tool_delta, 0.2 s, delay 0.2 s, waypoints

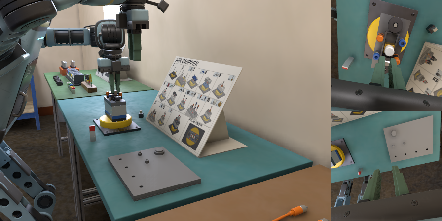R -87 75 819, 0 100 1, 43 1 -90, 23. L -196 226 1081, 1 100 1, 90 -1 43, 9. Base. Camera 381, 0 28 96, 100 1 0

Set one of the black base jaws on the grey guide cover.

R500500500500500500500 L500500500500500500505 B500501500
